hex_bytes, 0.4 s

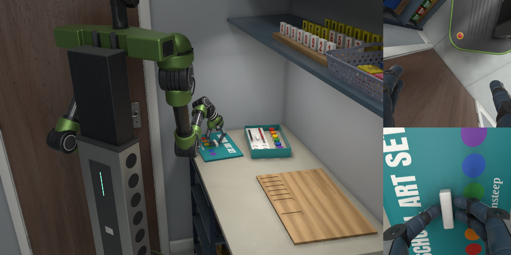R 88 978 1982, 0 100 0, -97 0 -23, 20, tips 0 -19 145, 12 18 147, -12 18 147. L -417 1089 1822, 12 98 17, -56 21 -80, 126, tips 0 75 145, 12 -74 147, -12 -74 147. Base. Camera 1857, -2 41 91, 100 4 0

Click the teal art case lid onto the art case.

800805803800800800FFF80083C7EC8007D37F28007D27F2800800800800800800000800800800800800800800800800800800800
